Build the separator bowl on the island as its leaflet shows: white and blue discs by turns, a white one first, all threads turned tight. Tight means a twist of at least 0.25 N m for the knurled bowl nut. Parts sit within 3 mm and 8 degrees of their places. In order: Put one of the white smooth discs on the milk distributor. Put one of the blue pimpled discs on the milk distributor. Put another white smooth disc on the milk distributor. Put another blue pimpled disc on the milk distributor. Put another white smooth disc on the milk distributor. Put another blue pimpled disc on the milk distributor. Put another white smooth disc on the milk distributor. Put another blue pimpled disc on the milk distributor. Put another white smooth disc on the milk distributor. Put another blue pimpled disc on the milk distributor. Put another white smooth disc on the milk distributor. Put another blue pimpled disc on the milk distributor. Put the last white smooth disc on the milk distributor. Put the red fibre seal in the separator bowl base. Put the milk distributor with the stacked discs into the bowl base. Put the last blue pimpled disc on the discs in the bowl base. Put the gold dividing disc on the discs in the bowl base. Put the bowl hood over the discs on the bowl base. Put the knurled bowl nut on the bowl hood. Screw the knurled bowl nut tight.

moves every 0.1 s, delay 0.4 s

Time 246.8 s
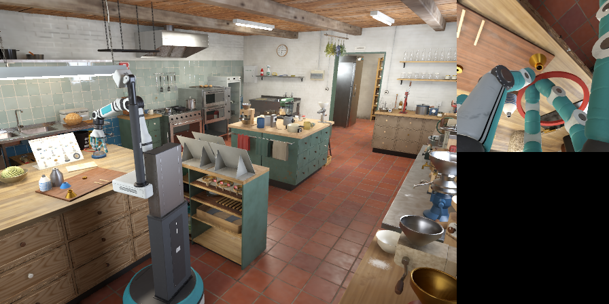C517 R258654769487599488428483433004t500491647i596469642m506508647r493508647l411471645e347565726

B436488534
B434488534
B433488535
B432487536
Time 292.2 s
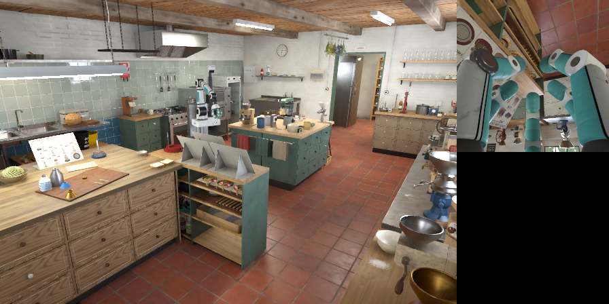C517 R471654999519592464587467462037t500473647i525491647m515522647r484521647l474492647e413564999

B526514498
B528515498
B531516498
B533517498
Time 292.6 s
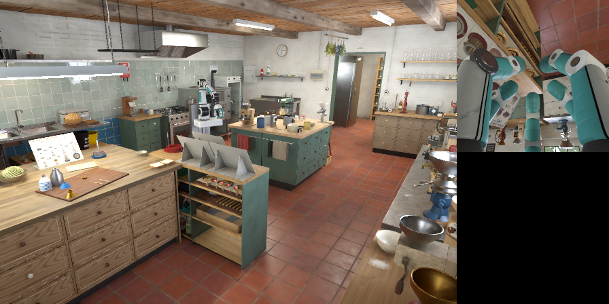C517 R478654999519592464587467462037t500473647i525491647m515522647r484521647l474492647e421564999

B535518498
B537519498
B539520498
B541521498
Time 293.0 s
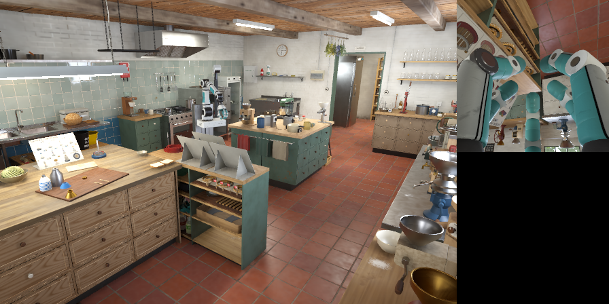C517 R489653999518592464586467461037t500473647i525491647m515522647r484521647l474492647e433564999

B543522497
B545523497
B546524497
B548524497
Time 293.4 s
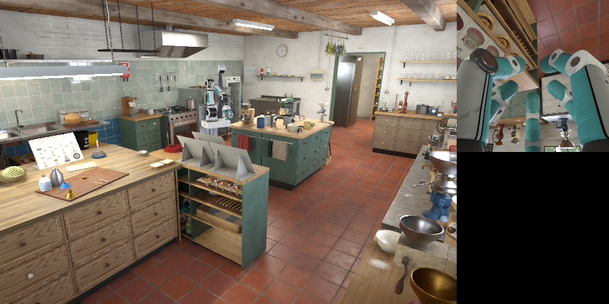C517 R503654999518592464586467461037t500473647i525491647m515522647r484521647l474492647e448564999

B550525497
B551526498
B552527497
B553528497
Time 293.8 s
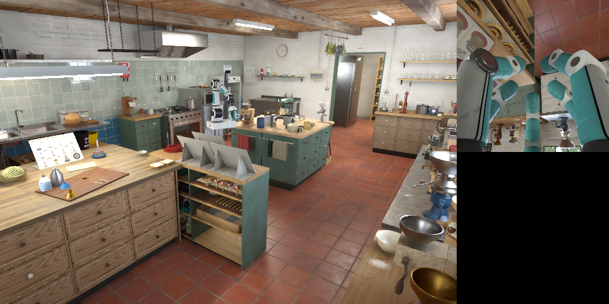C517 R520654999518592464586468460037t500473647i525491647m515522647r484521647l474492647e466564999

B554528497
B556528497
B557529496
B557530496
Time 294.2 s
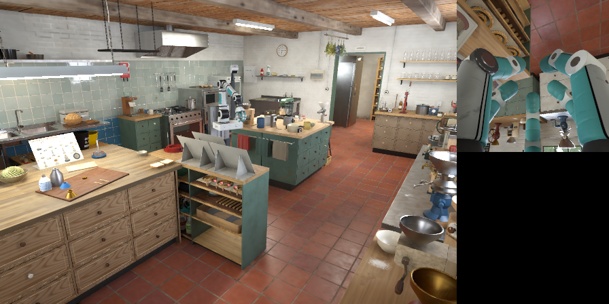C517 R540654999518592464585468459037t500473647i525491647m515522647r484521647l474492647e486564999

B558530497
B559530497
B559530497
B560531496
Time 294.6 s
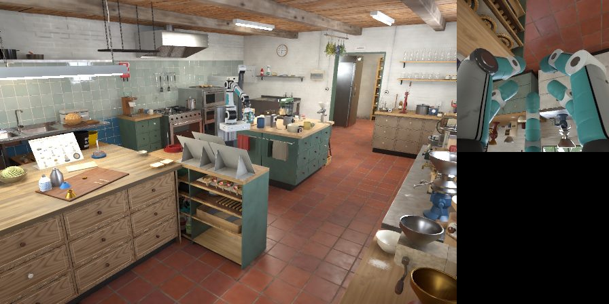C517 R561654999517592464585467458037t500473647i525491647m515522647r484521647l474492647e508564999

B560531496
B560531497
B560531497
B561531496
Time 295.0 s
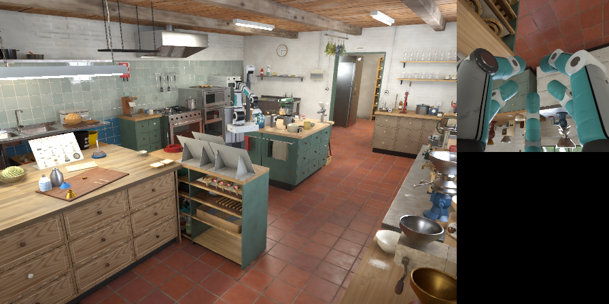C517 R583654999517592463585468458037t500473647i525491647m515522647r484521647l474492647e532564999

B560531496
B560531497
B560530497
B559530496
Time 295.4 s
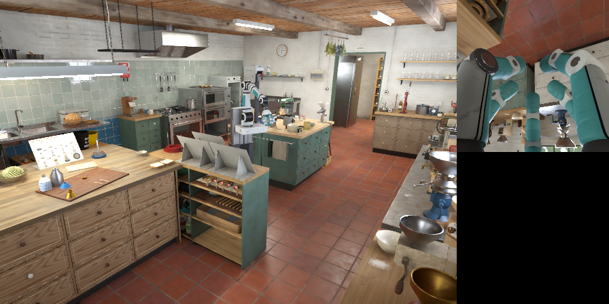C517 R606654980516592463584468457037t500473647i525491647m515522647r484521647l474492647e556564999

B558530496
B558530497
B557529497
B556529497
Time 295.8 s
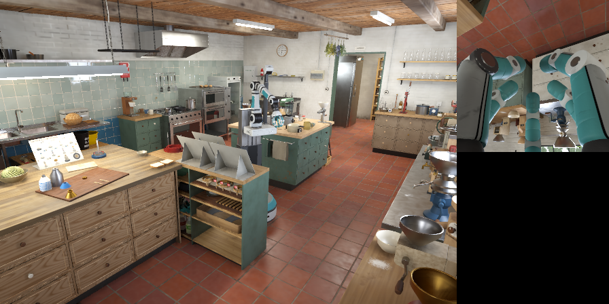C517 R628654961516592463584468456037t500473647i525491647m515522647r484521647l474492647e579564999

B555528497
B554528497
B553527496
B552526496
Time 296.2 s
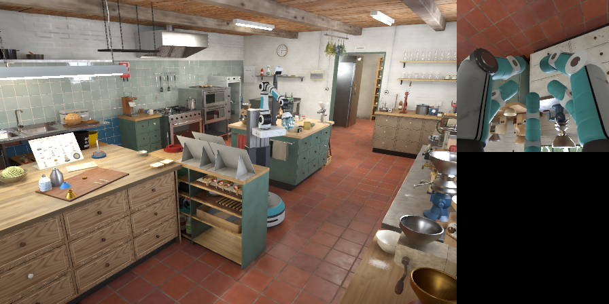C517 R649654941516592463583468455037t500473647i525491647m515522647r484521647l474492647e601564999

B550526497
B549525498
B547524498
B545524497
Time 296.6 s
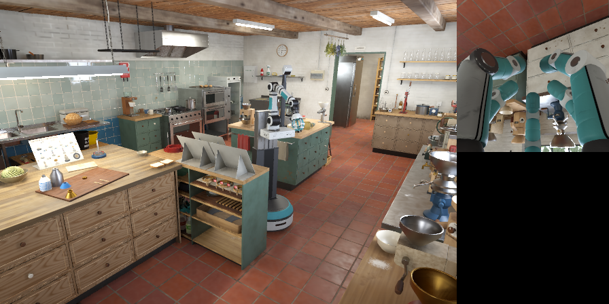C517 R669654923515592463583468454037t500473647i525491647m515522647r484521647l474492647e622564999

B544523497
B542521498
B540520498
B538520497
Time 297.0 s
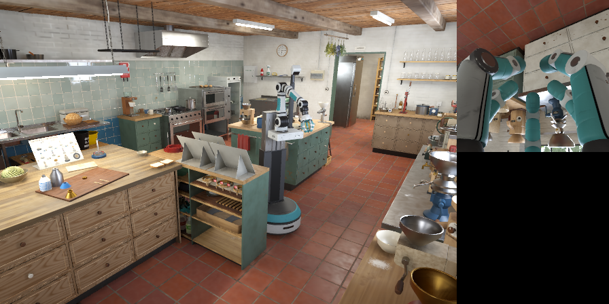C517 R687654907515592463582468453037t500473647i525491647m515522647r484521647l474492647e641564999

B536519498
B534518498
B532516498
B530515498
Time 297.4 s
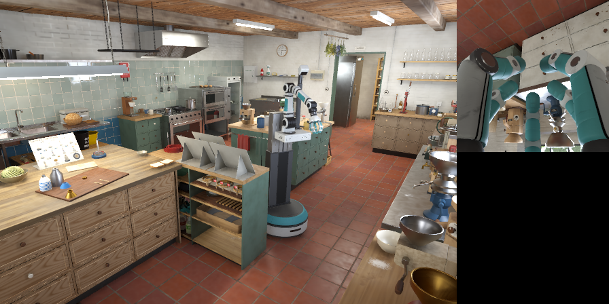C517 R702654893515592463582468453037t500473647i525491647m515522647r484521647l474492647e657564999

B528514499
B525513499
B523512498
B520511498
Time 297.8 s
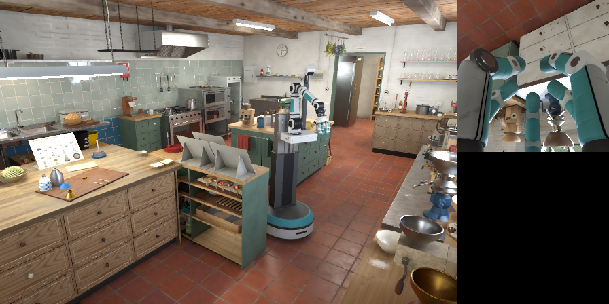C517 R714654881514592462582468452037t500473647i525491647m515522647r484521647l474492647e670564995

B518509499
B515508500
B513507499
B511505499
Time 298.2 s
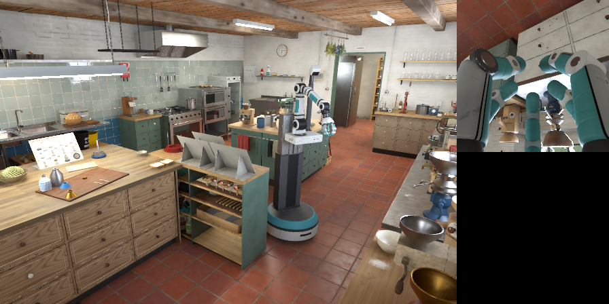C517 R723654872514592462581468452037t500473647i525491647m515522647r484521647l474492647e680564986

B508504500
B505503500
hold
hold
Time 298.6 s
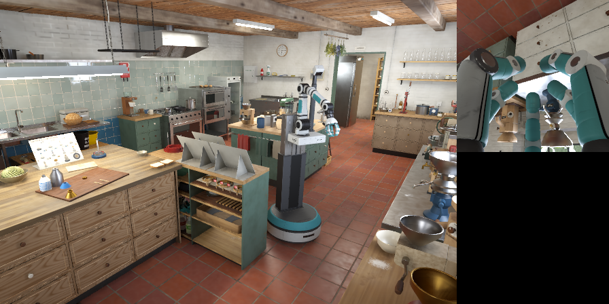C517 R729654867514592462581468451037t500473647i525491647m515522647r484521647l474492647e686564981

hold
B501500499
B503501497
B507501495
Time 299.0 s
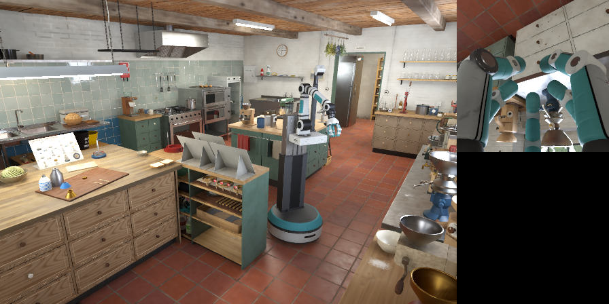C517 R731654865514592462581468451037t500473647i525491647m515522647r484521647l474492647e688564979

B511501492
B514502489
B517503486
B520503484
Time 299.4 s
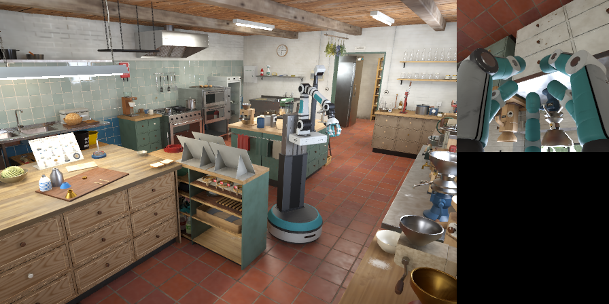C517 R730654865514592462581467451037t500473647i525491647m515521647r484521647l474492647e688564979

B524503481
B527504478
B530504475
B533504473
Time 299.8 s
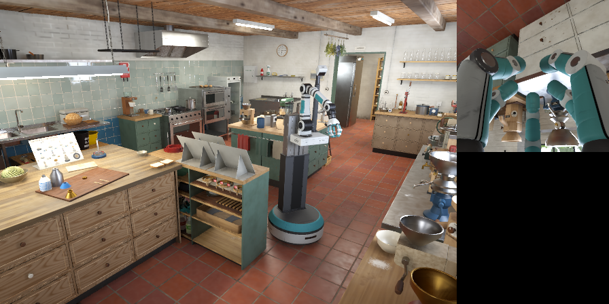C517 R729654858513592462579467449037t500473647i525491647m515521647r484521647l474492647e691564973

B536505471
B539505469
B541505467
B543505465
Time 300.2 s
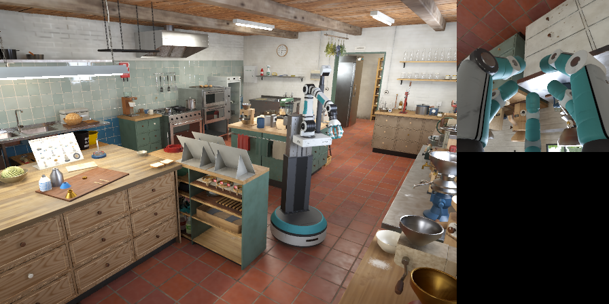C517 R726654845510592461576467443037t500473647i525491647m515522647r484521647l474492647e695564962

B546506462
B549506460
B550506459
B552506458
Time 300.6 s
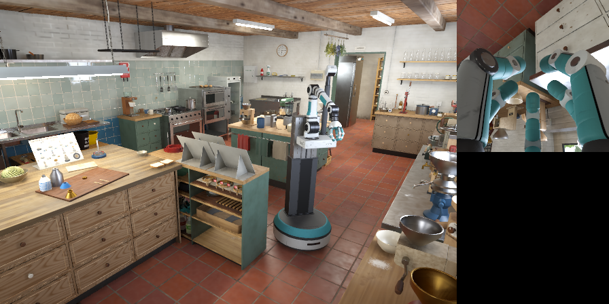C517 R721654826506592460570467436037t500473647i525491647m515522647r484521647l474492647e701564946

B554506457
B555506456
B556507454
B557507453
